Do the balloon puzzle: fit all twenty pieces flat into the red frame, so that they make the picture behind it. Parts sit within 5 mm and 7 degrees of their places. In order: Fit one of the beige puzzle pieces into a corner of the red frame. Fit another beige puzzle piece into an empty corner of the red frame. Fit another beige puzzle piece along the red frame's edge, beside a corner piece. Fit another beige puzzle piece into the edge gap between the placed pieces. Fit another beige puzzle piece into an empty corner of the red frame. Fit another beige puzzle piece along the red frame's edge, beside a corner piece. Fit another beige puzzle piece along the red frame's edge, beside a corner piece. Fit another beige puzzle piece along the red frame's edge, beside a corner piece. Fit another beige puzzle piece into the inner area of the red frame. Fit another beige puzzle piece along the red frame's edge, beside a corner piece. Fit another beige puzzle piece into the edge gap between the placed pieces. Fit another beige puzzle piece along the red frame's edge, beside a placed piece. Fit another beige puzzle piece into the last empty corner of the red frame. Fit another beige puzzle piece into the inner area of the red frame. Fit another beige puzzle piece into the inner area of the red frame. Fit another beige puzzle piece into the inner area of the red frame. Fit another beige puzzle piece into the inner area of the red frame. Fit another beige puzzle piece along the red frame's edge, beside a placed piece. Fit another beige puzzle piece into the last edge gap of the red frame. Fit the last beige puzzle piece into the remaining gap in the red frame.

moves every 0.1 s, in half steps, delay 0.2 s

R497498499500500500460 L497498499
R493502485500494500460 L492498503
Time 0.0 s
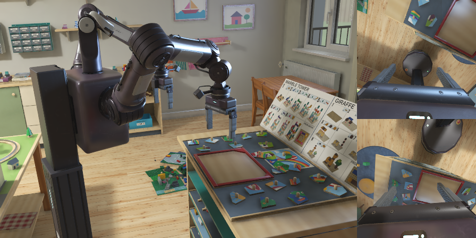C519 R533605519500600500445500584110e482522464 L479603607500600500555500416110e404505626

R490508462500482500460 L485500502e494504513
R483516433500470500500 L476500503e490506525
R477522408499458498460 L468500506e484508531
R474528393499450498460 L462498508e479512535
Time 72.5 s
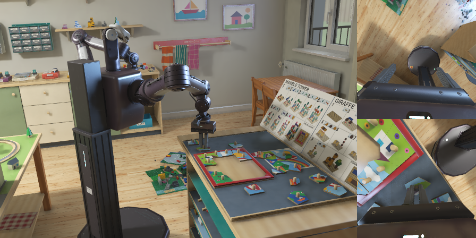C519 R524659618500600500407500536011e494560556 L431618717500600500574500432110e357536740

R516474454500440500500
R522484441500424500500
R524492433500414500500
R525498432500410500500
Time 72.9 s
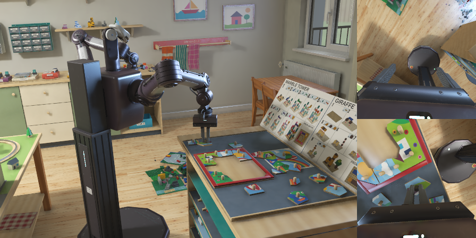C519 R527652610500600500400500502011e484555555 L431618717500600500574500432110e357536740

R524498430499408498500e473496496
R524498430499410498500e479504492
R524500437500416500500e486492500
R519500445500426500500
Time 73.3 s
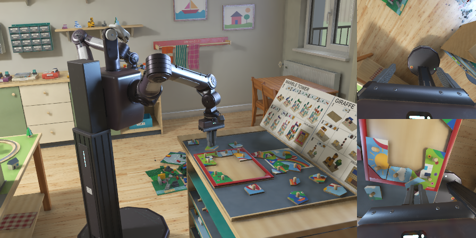C519 R533651595500600500421500439011e477552554 L431618718500600500574500432110e357536740

R514506458499444498500
R509512473499462498500
R503518486499480498500
R498522497
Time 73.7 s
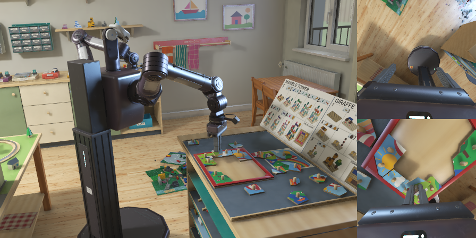C519 R537652584500600500459500409011e477549556 L431618718500600500574500432110e357536740

R497518499
R498510501500500500500
hold
R497500499
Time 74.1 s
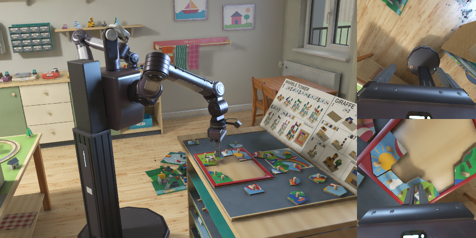C519 R538657583500600500464500407011e478551555 L431618717500600500574500432110e357536740

hold
hold
R498500501
R498504501
R497510499
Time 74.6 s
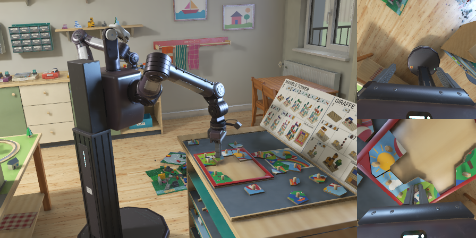C519 R538657583500600500465500407011e479551555 L431618717500600500574500432110e357536740

R496510500
R493508504
R490506506500500500513
hold
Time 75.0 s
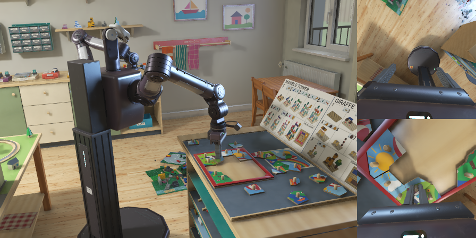C519 R538659583500600500464500407011e479551555 L431618717500600500574500432110e357536740

hold
hold
hold
hold
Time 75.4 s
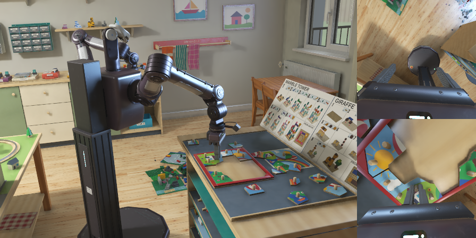C519 R537660584500600500464500407019e479551555 L431618717500600500574500432110e357536740

hold
hold
R497478499
R499460503
R511466521500498500500
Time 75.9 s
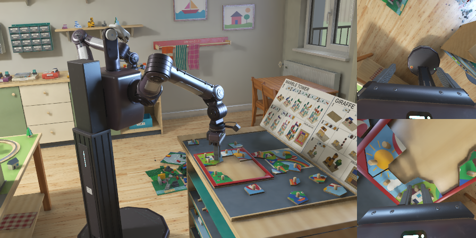C519 R537659584500600500464500407024e479551555 L431618717500600500574500432110e357536740

R526482545
R545494571500496500500
R559498593500494500500
R563498602500494500500
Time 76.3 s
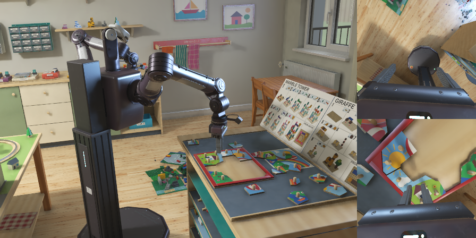C519 R543654593500600500466500406024e486552557 L431618717500600500574500432110e357536740

R563498602502494499500
R557498594502494499500e591548542
R550498582500494500500e581548545
R537498562e558534539
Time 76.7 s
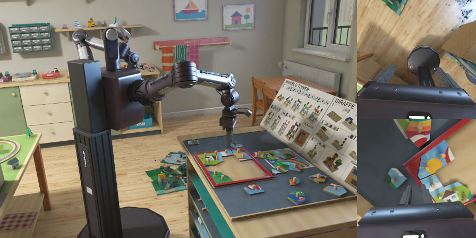C519 R557654615500600500471500404024e508562564 L431618718500600500574500432110e357536740

R524500542e535512532
R511504521501498497500e516496521
R502510506e505492511
R498510501e503490508
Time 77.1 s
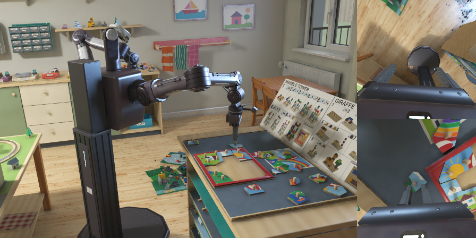C519 R564655625500600499472499404024e516566571 L431619718500600500574500432110e357536740

R497508499e502490506
Re500492504
hold
hold
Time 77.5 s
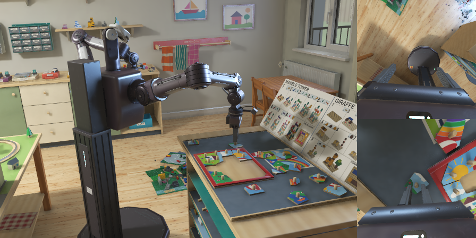C519 R564657625500600500473500404024e516564572 L431618717500600500574500432110e357536740

R497510499e503494508
R497524499500500500495e506492513
R497522499e505494511
R500510500
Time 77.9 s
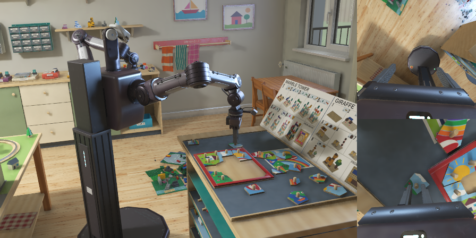C519 R563660625500600500473500404024e517563574 L431618717500600500574500432110e357536740

R497502499
hold
hold
R497498499500500500481
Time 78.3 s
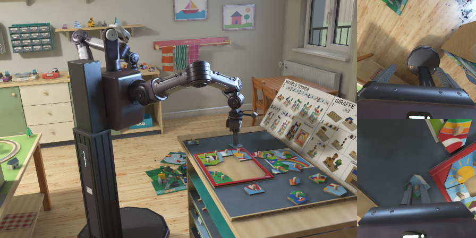C519 R564661625500600500473500404019e517563574 L431618717500600500574500432110e357536740

hold
R497500499
hold
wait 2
R497478499
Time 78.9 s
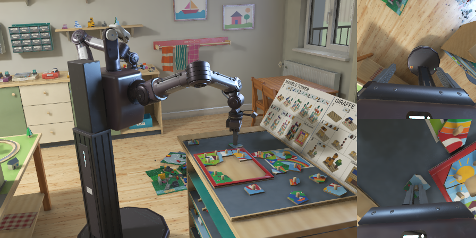C519 R564661625500600500473500404011e517563574 L431618717500600500574500432110e357536740

R497458495500498500500
R494452475500488500500
R490460452500476500500
R488472425500464500500
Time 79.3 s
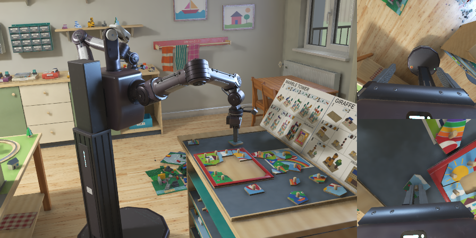C519 R563655623500600500477500403011e514559573 L431619718500600500574500432110e357536740

R483484402500452500500
R482494390500446500500
R483498388500444500500
R483498388500444500500
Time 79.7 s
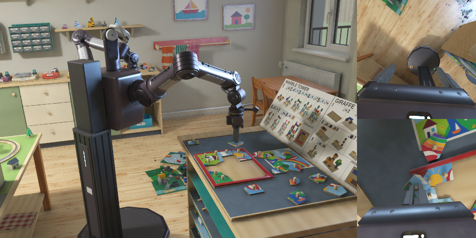C519 R561651603500600500510500401011e501550567 L431618717500600500574500432110e357536740

R481498389499444498500
R482498386499444498500
R482496386500442500500
R483498388498442501500
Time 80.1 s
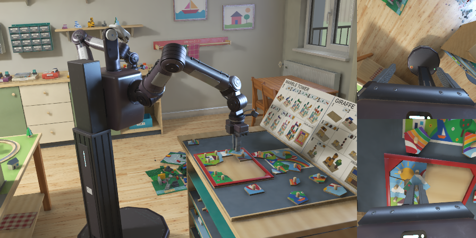C519 R557651578500600500551500414011e491543567 L431618717500600500574500432110e357536740

R484498389497444499500
R484498396500448500500
R484498408500454500500
R488504432499464498500
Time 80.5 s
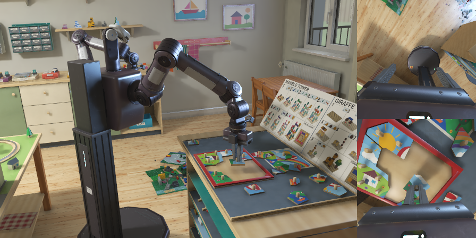C519 R554651554500600500582500442011e489540569 L431618717500600500574500432110e357536740

R491512456499476498500
R495520477
R498522494500498500500
R498518501
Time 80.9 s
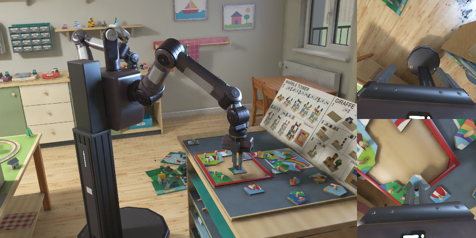C519 R552654543500600500591500459011e490541568 L431618717500600500574500432110e357536740

R497510502
hold
hold
R497498499
